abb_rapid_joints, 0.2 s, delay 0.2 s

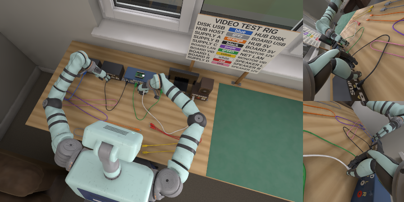R joints 103 40 -74 77 -86 68 118, 596 29 796, 2 0 -100, -8 100 0, 5, tips 13 30 106, 21 47 106, 6 49 106. L joints 71 65 -24 82 143 -113 -25, 596 279 850, 6 0 -100, 2 100 0, 20, tips 13 -23 105, 20 -56 105, 5 -56 106. Torso joints 91. Base. Camera 169 -156 1792, 36 11 -93, 27 -96 -1
T_ROB_R: MoveAbsJ [103.1,39.8,-74.0,76.6,-86.1,68.0,117.9], vmax, fine, tool0;
T_ROB_R: g_MoveTo 4.7;
T_ROB_R: Set_thumb [13.2,30.4,105.6];
T_ROB_R: Set_index [20.8,46.8,105.6];
T_ROB_R: Set_middle [5.8,48.6,106.1];
T_ROB_L: MoveAbsJ [70.7,65.1,-23.8,81.5,142.9,-112.9,-25.0], vmax, fine, tool0;
T_ROB_L: g_MoveTo 20.5;
T_ROB_L: Set_thumb [12.8,-22.9,104.6];
T_ROB_L: Set_index [20.1,-56.0,105.1];
T_ROB_L: Set_middle [5.2,-56.0,105.6];
Set_torso [90.6];
Set_base [0.0,0.0,0.0];

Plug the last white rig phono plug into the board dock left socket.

T_ROB_R: MoveAbsJ [104.2,34.6,-74.0,63.9,-83.0,73.6,108.9], vmax, fine, tool0;
T_ROB_R: g_MoveTo 0.0;
T_ROB_R: Set_thumb [15.3,54.2,95.9];
T_ROB_R: Set_index [18.4,37.7,102.1];
T_ROB_R: Set_middle [4.7,37.3,100.8];
T_ROB_L: MoveAbsJ [70.8,65.2,-23.8,81.6,142.9,-112.9,-25.0], vmax, fine, tool0;
T_ROB_L: g_MoveTo 20.8;
T_ROB_L: Set_thumb [12.7,-22.7,104.6];
T_ROB_L: Set_index [20.7,-56.5,105.2];
T_ROB_L: Set_middle [5.2,-56.4,105.4];
Set_base [0.0,0.1,0.0];
